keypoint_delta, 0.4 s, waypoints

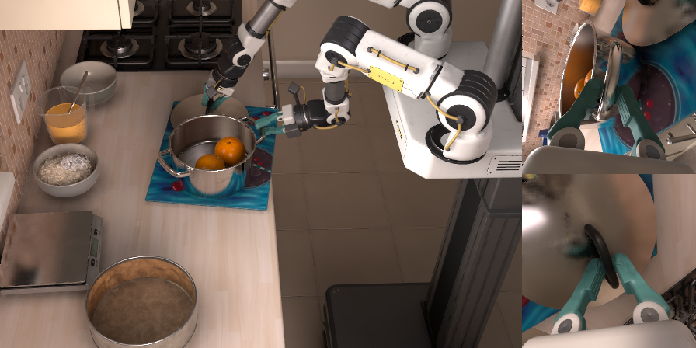R -111 1215 1569, -41 91 5, -90 -42 12, 9. L 29 1180 1427, -94 34 2, 34 92 20, 15. Camera 1280, 1 69 73, 100 -2 0

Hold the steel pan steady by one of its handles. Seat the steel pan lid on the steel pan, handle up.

R499456514492497501508504499 L501500500498495499502505501
